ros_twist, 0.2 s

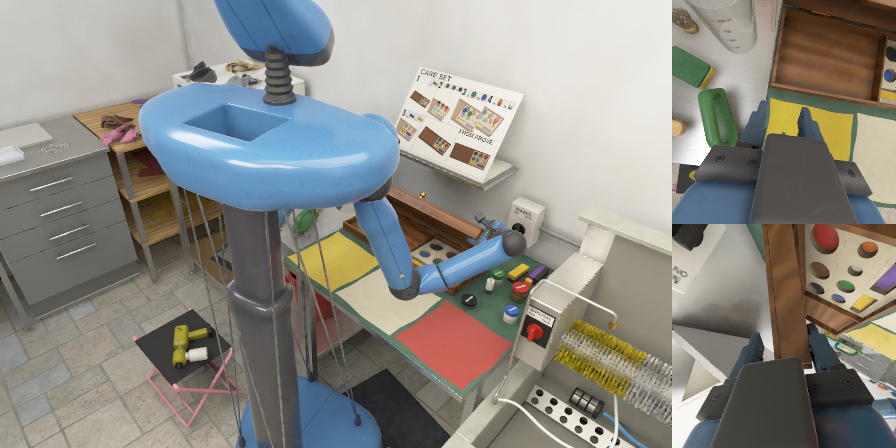R 495 -391 1051, 68 58 -45, -69 29 -66, 63. L 442 129 1027, 54 -16 -83, -28 -96 0, 44. Base. Camera -844 -687 1949, 70 44 -56, 53 -85 0

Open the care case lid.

right_twist: {linear: {x: 0.078, y: -0.019, z: 0.043}, angular: {x: 0.17, y: 0.39, z: -0.10}}
right_gripper: {position: 0.063}
left_twist: {linear: {x: 0.000, y: 0.000, z: 0.000}, angular: {x: 0.00, y: 0.00, z: 0.00}}
left_gripper: {position: 0.044}
cmd_vel: {linear: {x: 0.000, y: 0.000}, angular: {z: 0.00}}
